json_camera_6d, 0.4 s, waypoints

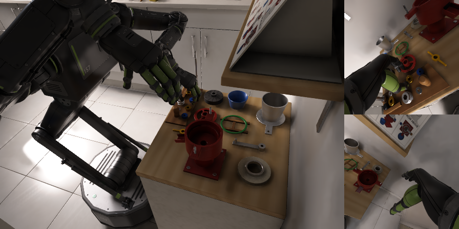R -45 -56 500, 10 73 68, 92 18 -33, 96, tips 15 -12 123, 21 106 124, 4 106 125, -13 107 122, -28 104 102. L 66 -61 970, 17 75 64, -88 -17 44, 38, tips 15 -20 124, 24 -73 126, 6 -73 125, -10 -40 66, -21 -40 59. Base. Camera 686, -10 -73 -68
{"right": {"position": [-0.045, -0.056, 0.500], "rotation": [0.367, -0.661, 0.654, 0.925, 0.183, -0.334], "gripper": 0.096, "thumb": [0.015, -0.012, 0.123], "index": [0.021, 0.106, 0.124], "middle": [0.004, 0.106, 0.125], "ring": [-0.013, 0.107, 0.122], "little": [-0.028, 0.104, 0.102]}, "left": {"position": [0.066, -0.061, 0.970], "rotation": [-0.441, 0.641, -0.628, -0.881, -0.175, 0.440], "gripper": 0.038, "thumb": [0.015, -0.020, 0.124], "index": [0.024, -0.073, 0.126], "middle": [0.006, -0.073, 0.125], "ring": [-0.010, -0.040, 0.066], "little": [-0.021, -0.040, 0.059]}, "base": [0.000, 0.000, 0.000]}

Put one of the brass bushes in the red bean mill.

{"right": {"position": [-0.045, -0.056, 0.500], "rotation": [0.367, -0.660, 0.655, 0.925, 0.183, -0.334], "gripper": 0.096, "thumb": [0.015, -0.012, 0.123], "index": [0.021, 0.106, 0.124], "middle": [0.004, 0.106, 0.125], "ring": [-0.013, 0.107, 0.122], "little": [-0.028, 0.104, 0.102]}, "left": {"position": [0.069, -0.034, 0.996], "rotation": [-0.443, 0.647, -0.620, -0.879, -0.178, 0.443], "gripper": 0.038, "thumb": [0.015, -0.020, 0.124], "index": [0.024, -0.073, 0.125], "middle": [0.006, -0.072, 0.125], "ring": [-0.010, -0.040, 0.066], "little": [-0.021, -0.040, 0.059]}, "base": [0.000, 0.000, 0.000]}
